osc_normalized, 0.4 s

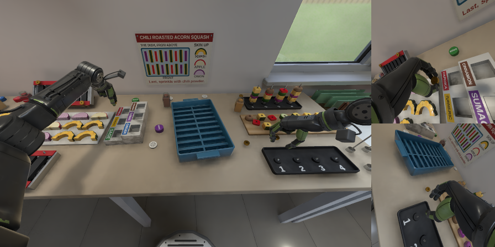R 421 -363 109, -2 1 -100, 71 70 -1, 35, tips 15 21 125, 24 72 125, 6 72 125, -10 41 66, -22 39 59. L 688 373 107, -2 1 -100, -92 -38 1, 18, tips 15 -30 124, 24 -62 125, 6 -63 125, -10 -43 56, -22 -42 51. Base. Head 0 44. Camera 106 -2 512, 72 0 -70, 0 -100 0

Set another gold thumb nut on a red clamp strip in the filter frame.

[0.001, -0.001, -0.001, 0.000, 0.000, 0.000, 0.27, 0.000, 0.000, 0.000, 0.000, 0.000, 0.000, 0.000, 0.000, 0.000, 0.000, 0.000, 0.000, 0.000, 0.000, 0.000, 0.001, -0.001, 0.000, 0.000, 0.000, 0.000, 0.94, 0.003, -0.007, 0.000, 0.000, 0.008, -0.002, 0.000, 0.000, 0.000, 0.000, 0.000, 0.000, 0.000, 0.000, 0.000, 0.018, -0.343, -0.003, 0.000, 0.000]
